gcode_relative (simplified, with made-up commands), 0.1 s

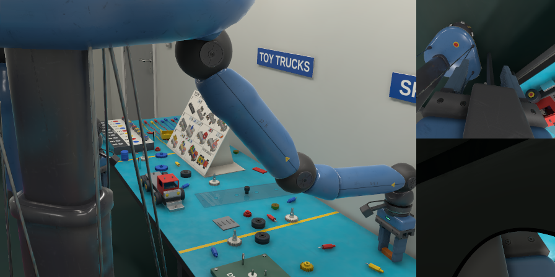R 365 -678 16, 0 0 -100, -85 -53 0, 45. L 360 216 78, 0 0 -100, 94 -35 0, 65. Base. Camera -743 -432 668, 92 23 -31, 25 -97 1

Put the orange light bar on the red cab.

T1 G91 G1 X0.3 Y-0.3 Z9.6 A0.0 B0.0 C0.0 S35.4
